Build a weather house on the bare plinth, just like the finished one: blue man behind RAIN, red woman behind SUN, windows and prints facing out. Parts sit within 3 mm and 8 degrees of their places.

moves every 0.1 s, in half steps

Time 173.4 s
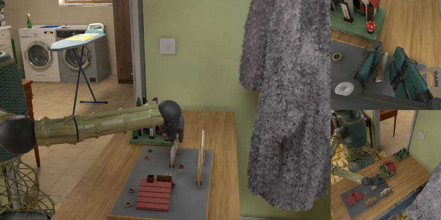C519 R507646586511567573599501484026e389605498

R500506502
hold
R498500500500500500474
hold
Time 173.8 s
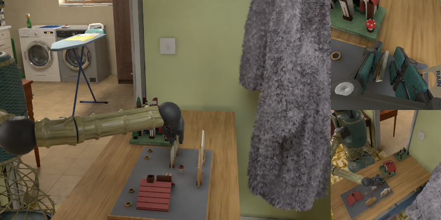C519 R507647586511567573599500484024e389605498

hold
R500498502
R500496502
R500484502
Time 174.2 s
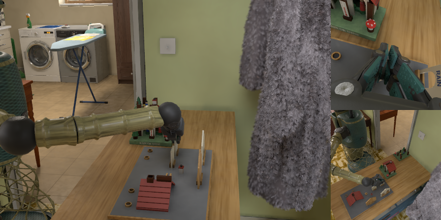C519 R507647586511567573599501484005e389605498

R500470502
R498460502
R498458502
R500472500
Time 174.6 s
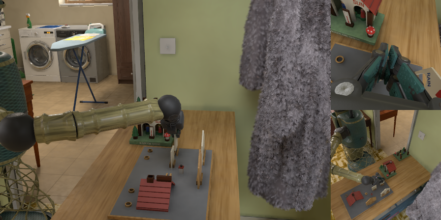C519 R507639587511567573599500484005e389602498

R500490500
hold
hold
R500474502500504500500
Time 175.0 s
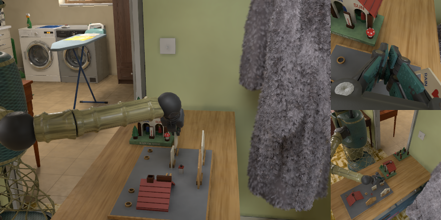C519 R507638586511567573599501484005e389601498

R500448504500508500500
R497422506498512500500
R497406510500516500500
R496394519500520500500
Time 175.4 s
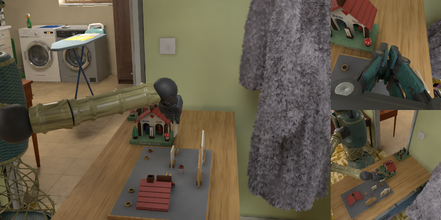C519 R507623588518568571597501476005e387594498

R495394527500522500500
R491398541500522500500
R489408558500524500500
R483432578500526500500
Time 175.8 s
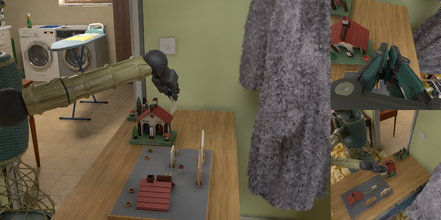C519 R506602596529568567591501459005e385581499

R479454595500526498500
R478478603500528498500
R478492607502528500500e504432536
R476498609502528500500
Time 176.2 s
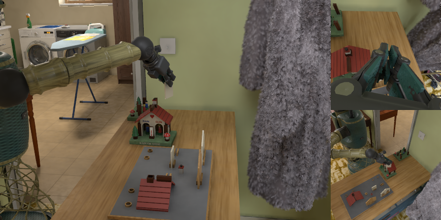C519 R501596617543568560581500441005e385568505

R476498607500528500500
R474498608500530500500
R476498609500530500500
R476498609500530500500
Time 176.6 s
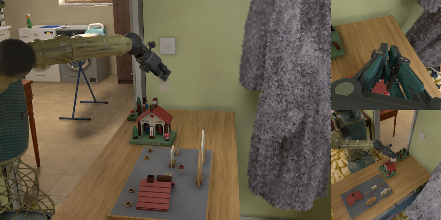C519 R496596641555568549566500425005e387548520

R476498607500530500500
R474498608500532500500
R474498608500532502500
R476498607500530502500
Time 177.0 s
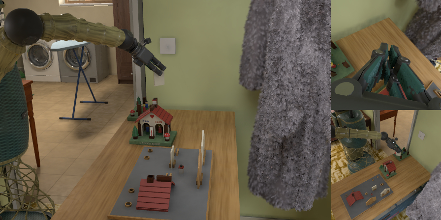C519 R491596664565568535547500412005e388529546

R476500607500530500500
R476500605500530500500
R474500608500530500500
R476498607500528500500
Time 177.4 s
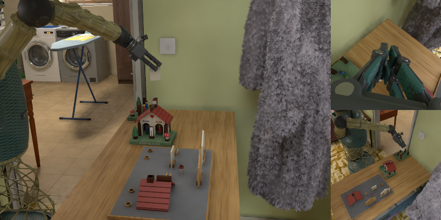C519 R486596687571568519526500403005e389519575

R476500607500526500500
R474504606500526500500
R476514603500526498500
R477538595500524498500
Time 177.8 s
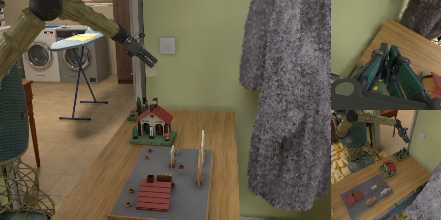C519 R481597710573568504506500400005e389518605

R481562581500522500500
R487584558500522500500
R490594539500520500500
R495588523500516500500
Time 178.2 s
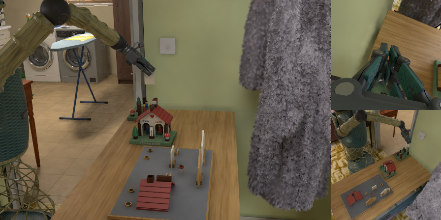C519 R477614723573568492489499401005e391526627

R497576510500512500500
R498560502e524534515
R498544500e533536492
R502522498e525524487
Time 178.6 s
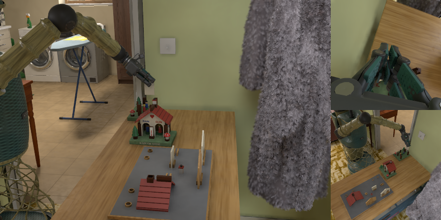C519 R477628725572568488484499401005e396534632

hold
hold
hold
hold
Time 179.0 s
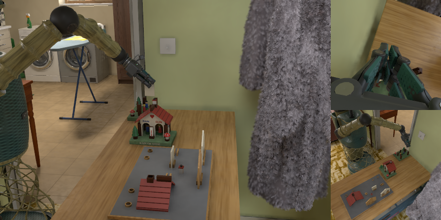C519 R477628725572568488484499401005e397535631

R500502500
R500504498
R500506498
R502506498500502500500
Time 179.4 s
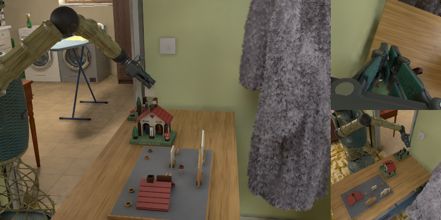C519 R477629725572568488484499401005e397535631

R500506498
R500506500
R500504500
R500504500
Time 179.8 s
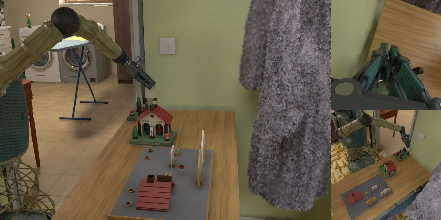C519 R477631724572568487483499401005e397535632

R500504500
R500506500
R500506500
R498506500
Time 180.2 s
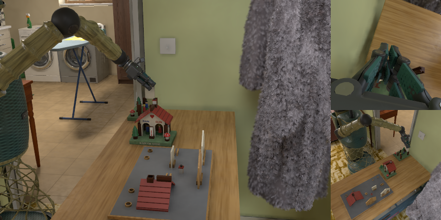C519 R477632724572568487483499401005e398536632

R498504500
hold
hold
hold
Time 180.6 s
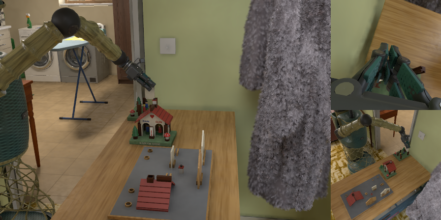C519 R477633724572568487483499401005e398536632

R500512500
R500526500
R500538500e522526495
R500540500e535540486
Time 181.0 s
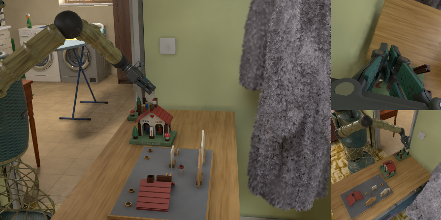C519 R477638724572568487483499401005e400539632

R500538500e527534491
R500532500
R498522500
R498516500
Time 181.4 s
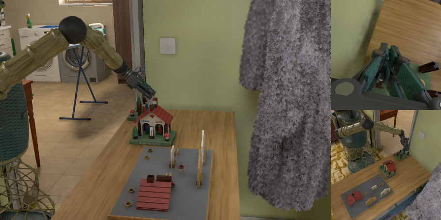C519 R477645724572568487483499401005e404545632

R500510500
hold
hold
R500498500500500500510
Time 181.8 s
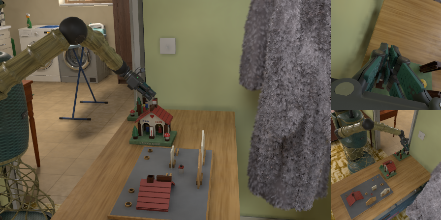C519 R477645724572568487483499401005e404545632

R500498500500500500509
hold
hold
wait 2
R500476500
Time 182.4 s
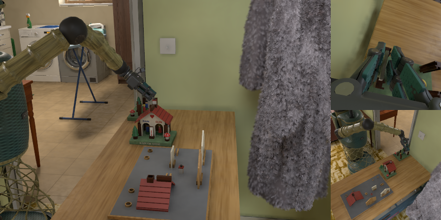C519 R477645724572568487483499401015e404545632

R500448498
R500420496500504500500
R499406492500510500511
R502398480500514500500
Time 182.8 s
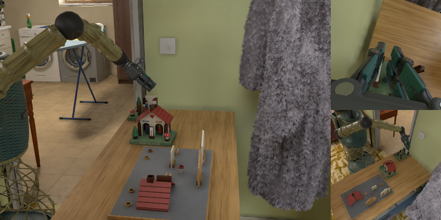C519 R477630724572568485480499402016e401539629

R506398461500518500500
R509412439500522500500
R513432418500524500500
R517460403500524500500
